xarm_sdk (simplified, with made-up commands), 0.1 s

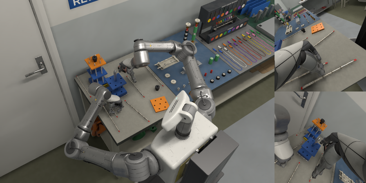R 573 -98 235, 0 0 -100, 100 0 0, 104, tips 9 -10 133, 25 112 135, 7 113 135, -11 113 131. L 522 44 33, -17 17 -97, 20 97 14, 5, tips 17 -36 123, 19 -66 123, 7 -47 80, -10 -43 72. Base. Camera -240 538 1362, 47 -42 -78, -65 -76 1
right.set_servo_cartesian([572.8, -97.7, 234.8, -179.9, 0.0, 90.0])
right.set_gripper_position(850)
right.move_thumb(8.8, -10.0, 133.1)
right.move_index(24.9, 112.2, 134.9)
right.move_middle(6.5, 112.7, 135.3)
right.move_ring(-11.4, 113.1, 131.3)
left.set_servo_cartesian([522.0, 43.7, 33.0, 171.8, -11.8, 170.3])
left.set_gripper_position(40)
left.move_thumb(17.2, -35.6, 122.7)
left.move_index(18.8, -66.1, 123.2)
left.move_middle(6.7, -47.2, 80.2)
left.move_ring(-10.5, -43.4, 71.6)
base.move(0.0, 0.0, 0.0)

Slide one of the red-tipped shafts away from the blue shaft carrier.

right.set_servo_cartesian([572.8, -97.5, 234.8, -179.9, 0.1, 90.0])
left.set_servo_cartesian([521.5, 44.8, 23.1, 171.8, -11.8, 170.3])
left.move_thumb(17.2, -35.3, 122.8)
left.move_index(18.7, -66.3, 123.3)
left.move_middle(6.7, -47.2, 80.3)
left.move_ring(-10.4, -43.4, 71.7)
